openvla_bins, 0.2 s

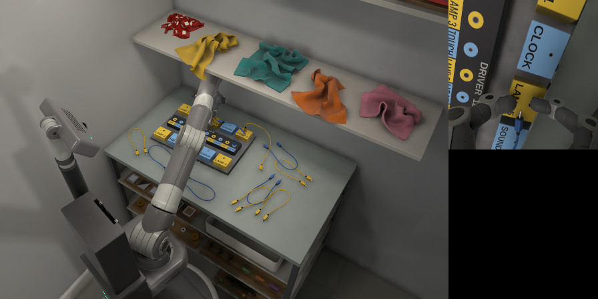R -59 -152 1932, -2 65 76, 27 -73 63, 19, tips 0 -22 158, 30 125 156, 0 20 160, -30 123 158. Base. Camera 1381, 0 -67 -74

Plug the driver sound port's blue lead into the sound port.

130 129 128 137 110 142 32 128 128 128 128 128 128 128 128 128 128 128 128 128 128 128
